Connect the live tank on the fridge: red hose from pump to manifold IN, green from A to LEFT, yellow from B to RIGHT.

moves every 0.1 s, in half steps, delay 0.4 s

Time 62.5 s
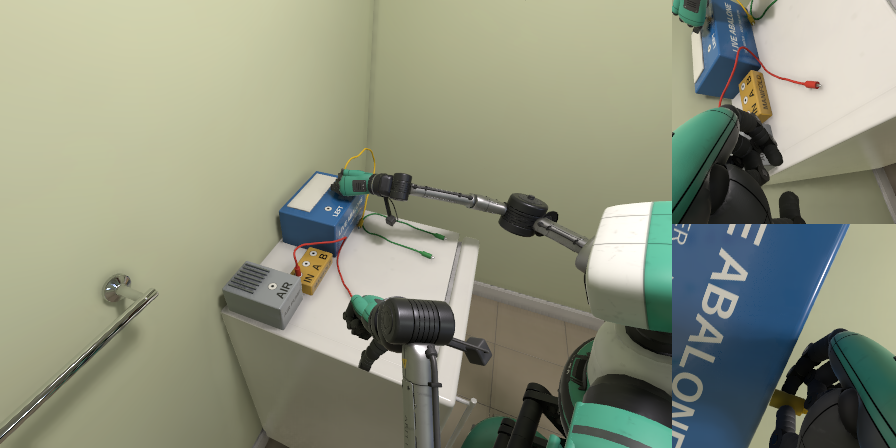C539 R504639474471530591404496471001t515536605i518559608m506545562r490543556l478542551e623638429 L511632328462592492488487402014t517474607i517433608m506457574r490460566l479461560e526628239

R504532508
R504530508
hold
hold
R504534508
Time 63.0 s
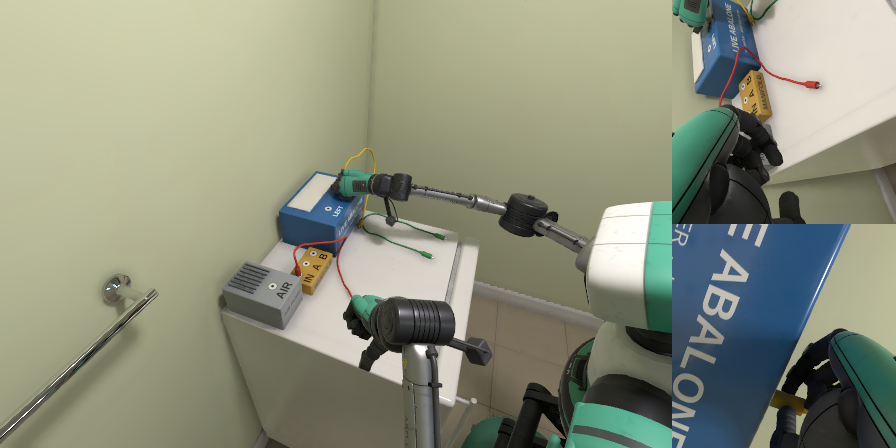C539 R504639474471530591404496471001t514536605i518559608m506545562r490543556l478542551e623638429 L511632328462592492488487402014t517474607i517433608m506457574r490460566l479461560e526628239

R504536508
R504536508
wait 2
R504538508
R504542508
hold
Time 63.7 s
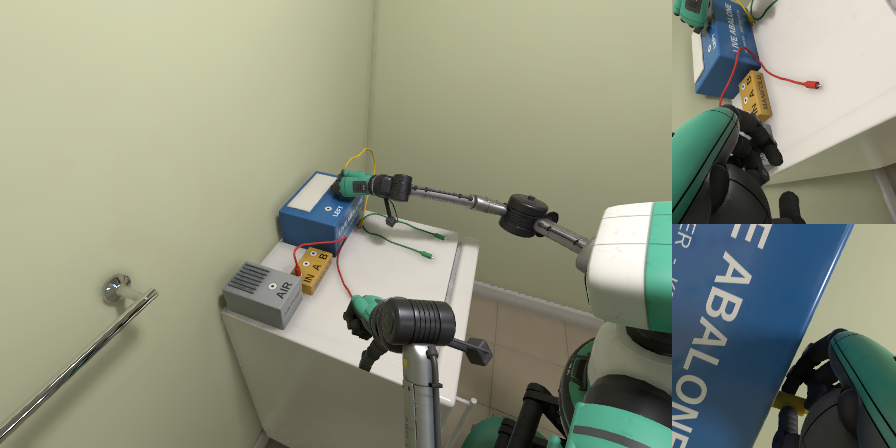C539 R504639474471530591404496471001t513537605i518559609m506545562r490543556l478542551e623638429 L511632328462592492488487402014t517474607i517433608m506457574r490460566l479461560e526628239

R502540510
hold
hold
R502542510
R502546510
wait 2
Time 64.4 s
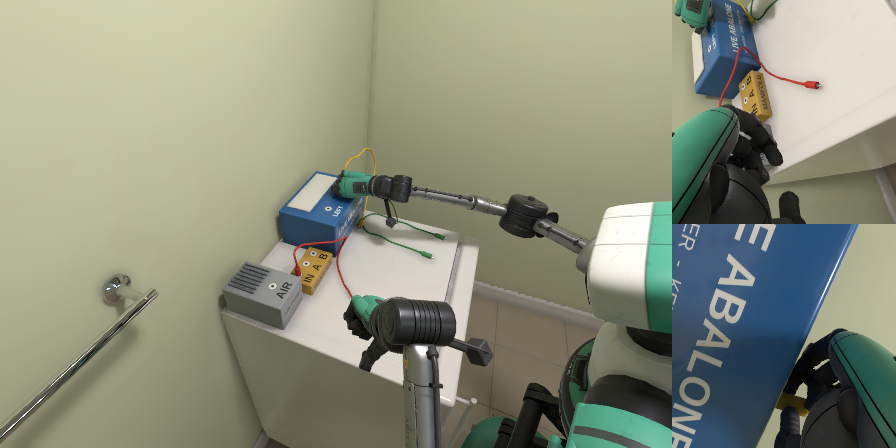C539 R504640474471530591404495471000t512537605i518559609m506545562r490543556l478542551e623639429 L511632328462592492488487402014t517474607i517433608m506457574r490460566l479461560e526628239

hold
hold
R504524508
R504512508
R501504508
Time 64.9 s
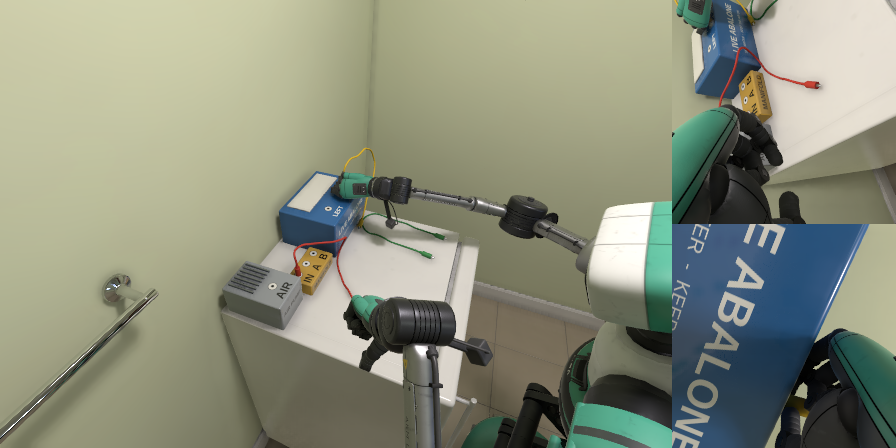C539 R504641474471530591404496471000t511537605i518559609m506545562r490543556l478542551e623639429 L511632328462592492488487402014t517474607i517433608m506457574r490460566l479461560e526628239

R502498507
R503496505
R503494505
hold
hold
hold
